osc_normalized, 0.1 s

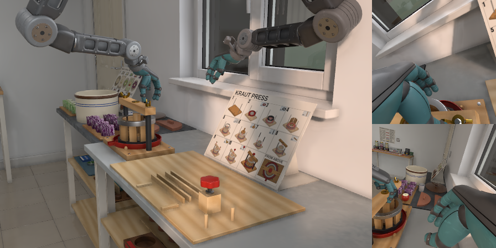R 399 -67 312, -3 45 -89, 87 45 20, 20, tips 15 29 124, 23 64 125, 6 64 126, -10 40 66. L 394 180 232, 0 1 -100, -91 41 0, 56, tips 15 -8 124, 24 -79 126, 7 -79 125, -10 -40 66. Base. Camera -1045 -233 466, 96 18 -22, 18 -98 0

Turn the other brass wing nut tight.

[0.000, 0.000, 0.000, 0.000, 0.000, 0.000, 0.59, 0.000, 0.000, 0.000, 0.000, 0.000, 0.000, 0.000, 0.000, 0.000, 0.000, 0.000, 0.000, -0.002, -0.067, 0.001, -0.004, 0.000, -0.029, -0.06, -0.003, -0.007, 0.000, 0.000, 0.000, 0.000, 0.000, 0.000, 0.000, 0.000, 0.000, 0.000, 0.000, 0.000, 0.000]
